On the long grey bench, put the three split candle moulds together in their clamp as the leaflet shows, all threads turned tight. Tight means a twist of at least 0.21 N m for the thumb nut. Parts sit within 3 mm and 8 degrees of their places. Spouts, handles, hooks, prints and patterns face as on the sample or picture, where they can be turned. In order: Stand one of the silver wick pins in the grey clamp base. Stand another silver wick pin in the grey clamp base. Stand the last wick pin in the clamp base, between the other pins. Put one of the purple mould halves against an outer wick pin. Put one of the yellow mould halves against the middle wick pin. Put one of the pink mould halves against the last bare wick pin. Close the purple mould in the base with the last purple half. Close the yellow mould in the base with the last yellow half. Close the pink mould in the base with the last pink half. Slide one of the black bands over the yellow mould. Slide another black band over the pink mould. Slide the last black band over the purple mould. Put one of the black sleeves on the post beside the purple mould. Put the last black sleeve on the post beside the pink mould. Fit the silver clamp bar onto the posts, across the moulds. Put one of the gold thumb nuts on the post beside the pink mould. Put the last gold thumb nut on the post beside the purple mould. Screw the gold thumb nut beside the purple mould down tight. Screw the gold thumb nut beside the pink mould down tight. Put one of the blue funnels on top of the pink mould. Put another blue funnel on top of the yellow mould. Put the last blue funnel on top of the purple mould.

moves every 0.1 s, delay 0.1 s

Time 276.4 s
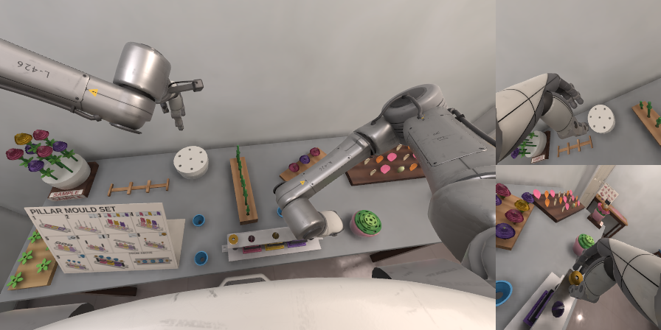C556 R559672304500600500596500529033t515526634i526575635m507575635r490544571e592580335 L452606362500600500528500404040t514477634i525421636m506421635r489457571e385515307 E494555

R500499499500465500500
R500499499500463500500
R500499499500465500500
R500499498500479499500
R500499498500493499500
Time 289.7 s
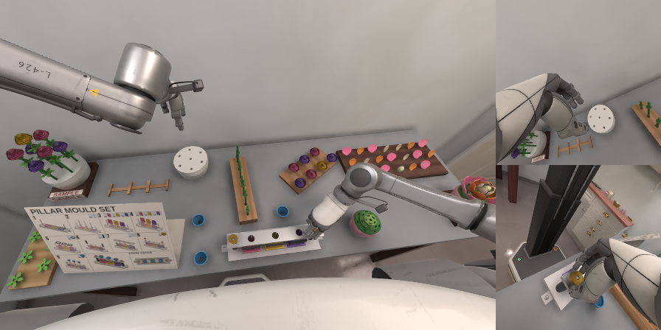C556 R559673304500600500425500434034t515526634i526576635m506576635r489544567e640601271 L452606363500600500528500404040t514477634i525421636m506421635r489457571e385515307 E494555

R499499499500445499500r500500503
R499499499500445499500
R499499499500445499500
R498498500500445498500e469493550
R498498500500446498500e468480556
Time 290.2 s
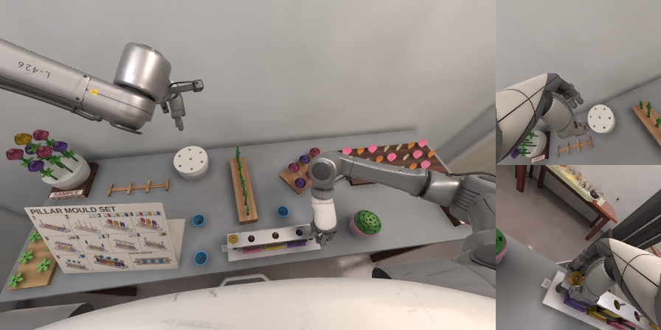C556 R559673304499600500516500401035t514525634i526576635m506576635r489544571e627603295 L452606362500600500528500404040t514477634i525421636m506421635r489457571e385515307 E494555

R499499500500446498500e465469559
R499499499500445499500e462469553
R500499499500445499500e461473545
R500499499500445499500e458474541
R500499500500446499500e460478534
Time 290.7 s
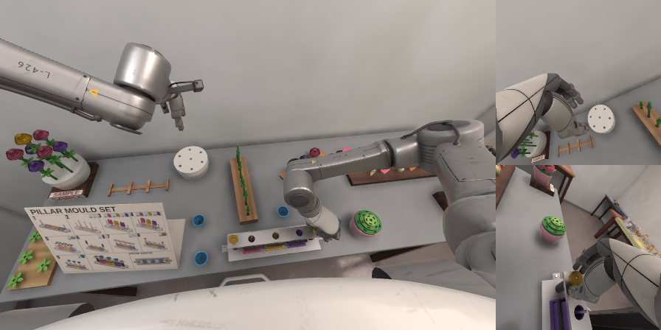C556 R559673304500600500592500462035t514525634i526576635m506576635r489544571e610590322 L452607362500600499528500404040t514477634i525421636m506421635r489457571e385515307 E494555

R499499500500446500500
R499499499500446500500
R499498499501461500500
R499499499501483500500
hold
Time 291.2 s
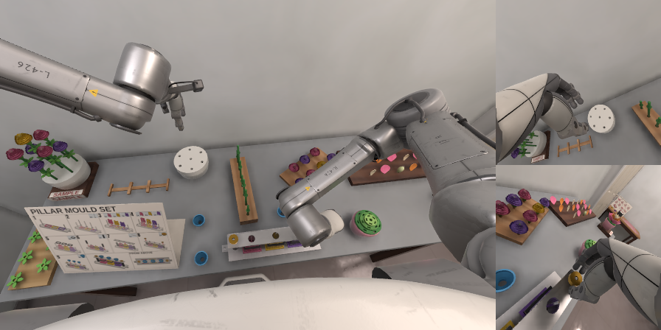C556 R559673304500600500590500544035t514525634i526576635m506576635r489544571e594582334 L452606362500600500528500404040t514477634i525421636m506421635r489457571e385515307 E494555

hold
R499499499500501500500i500499500m500499500
R499499498500502500500t501503500i500496500m500496500
R499500498500503500500t501504500i500495500m500495500
R500500499500506500500i500495500m500495500
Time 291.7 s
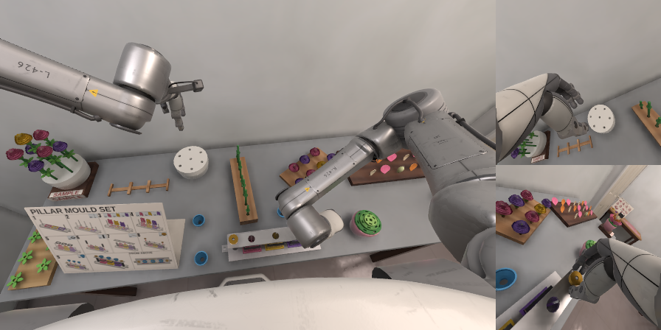C556 R559673304500600500590500543031t515526634i526574635m506574635r489544571e593582334 L452606362500600500528500404040t514477634i525421636m506421635r489457571e385515307 E494555

R500499499501512500500t501503500i500495500m500495500
R500499499501520500500t500503501i499495500m500495500
R500500499500535500500i499499500m500500499
R500500499500548500500t500503499i499497499m500497498
R500500499500554501500t501510497i499493498m500494498r500500498
